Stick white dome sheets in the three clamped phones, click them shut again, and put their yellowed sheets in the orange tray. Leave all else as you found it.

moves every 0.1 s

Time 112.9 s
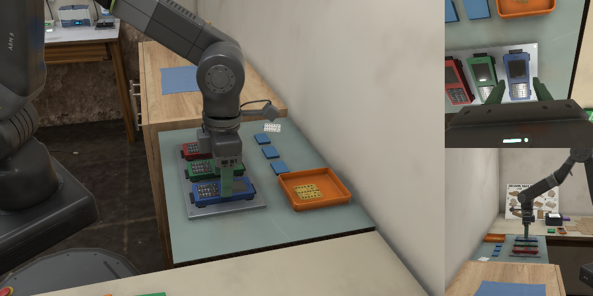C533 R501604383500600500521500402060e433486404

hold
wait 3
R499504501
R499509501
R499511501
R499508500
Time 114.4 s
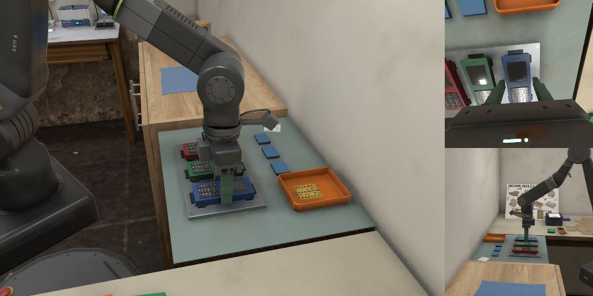C533 R501608384500600500521500402056e435488404

hold
R499499500
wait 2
R499494500
R499488500
R499483500
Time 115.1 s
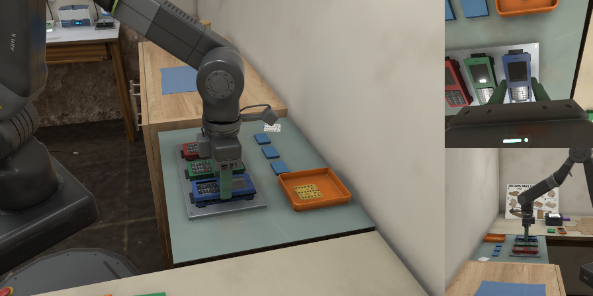C533 R501605384500600500521500402052e434487404

R501484498
R508487485
R516491470
R521496460
R522500458
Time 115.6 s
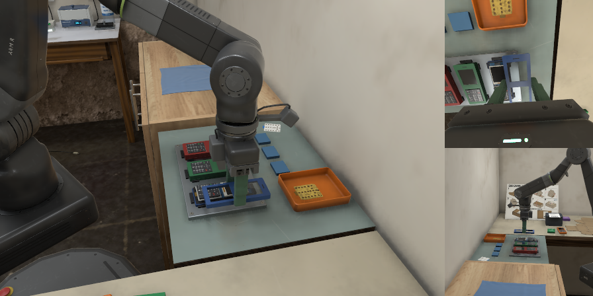C533 R509600370500600501521501402052e436489400

R518509466
R512517477
R505521489
R501521497
R499517501
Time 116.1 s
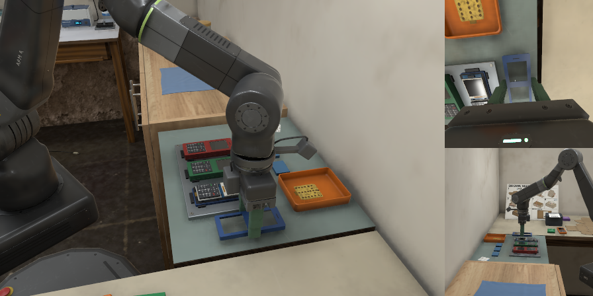C533 R513609362500600500521500402052e446495394

R499512501
R499505500
R499501500
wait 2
R499499501500500500510
R499499501500500500508
hold
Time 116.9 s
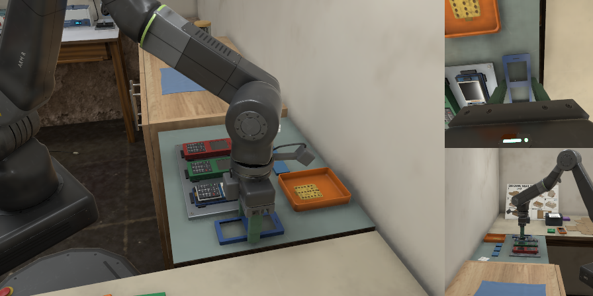C533 R513612362500600500521500402052e447496393

hold
hold
hold
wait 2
R500493500
R499486501
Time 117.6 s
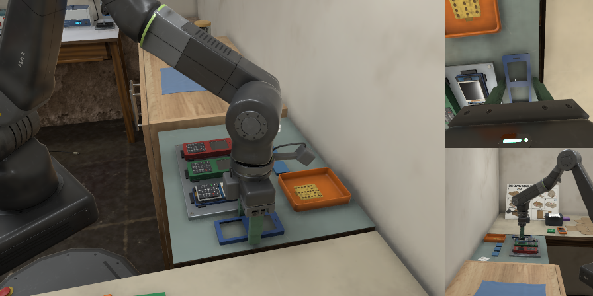C533 R513611362500600500521500402060e447496393

R493480507
R486478514
R478485522
R473494527
R471499530
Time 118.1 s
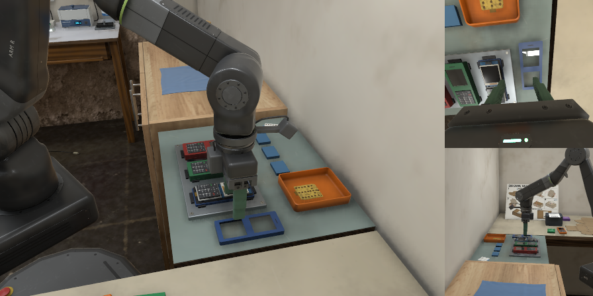C533 R507604369500600500521500402060e437489399

R471500529500500500491
R475500525
R480499520
R489499512
hold
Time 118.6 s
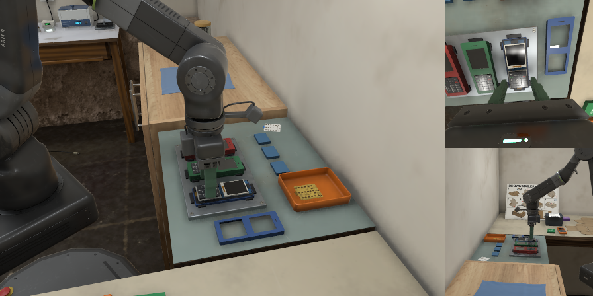C533 R494604382500600500521500402051e428484404

R499500500
hold
hold
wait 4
R500503501
R500507501
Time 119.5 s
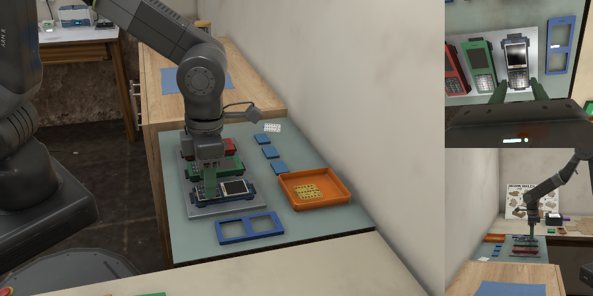C533 R494604382500600500521500402051e428484404

R499508501
R499506500
R499503500
hold
R499500501
R499500501500500500486
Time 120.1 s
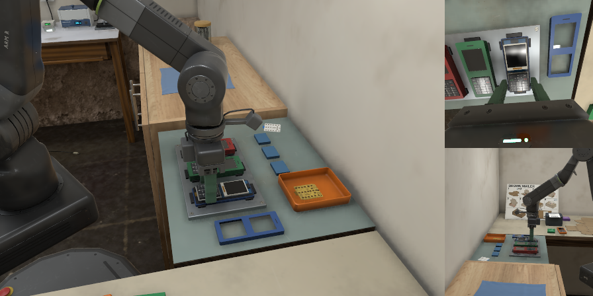C533 R494607382500600500521500402051e430485404

hold
R499499500
hold
hold
hold
R500493500
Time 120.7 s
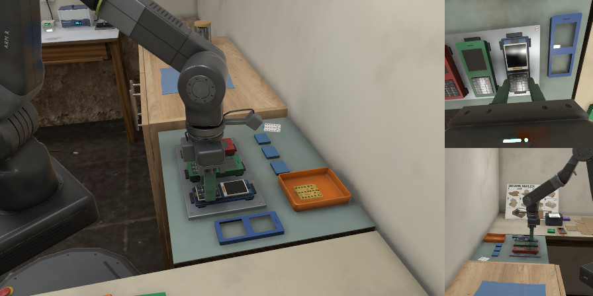C533 R494607382500600500521500402040e430485404

R499488497
R497487483
R495491466
R493495453
R492501451
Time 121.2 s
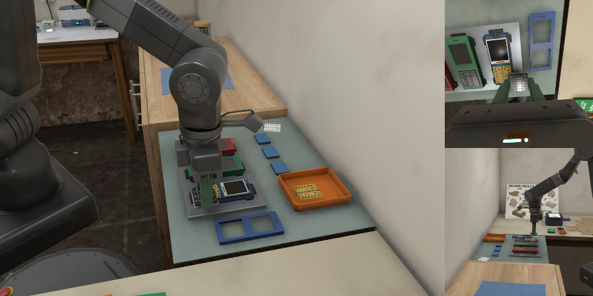C533 R492603369500600500521501402040e428484399

R494512463
R496523479
R498524492
R499517498
R499508500
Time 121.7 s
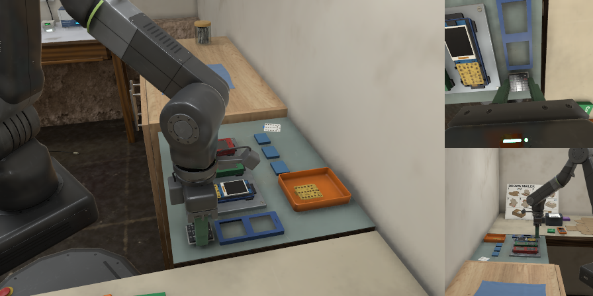C533 R491611358500600501521501402040e434488392

hold
hold
R500499501500500500508
hold
hold
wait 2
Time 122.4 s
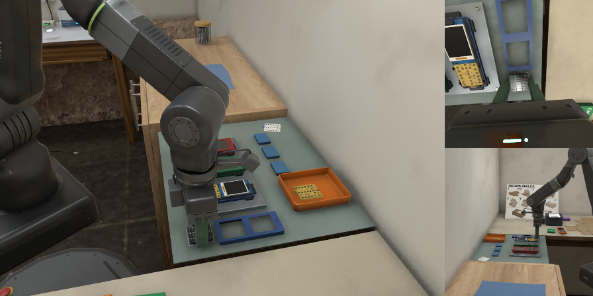C533 R491612358500600500521500402040e435489392

hold
hold
hold
hold
hold
R499492500
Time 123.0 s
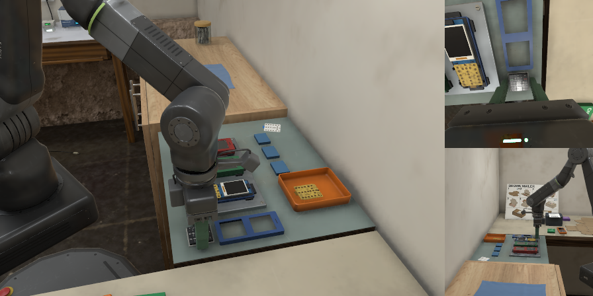C533 R491612358499600500521500402048e435489392

R500484503
R501479514
R502479528
R504486542
R506496549
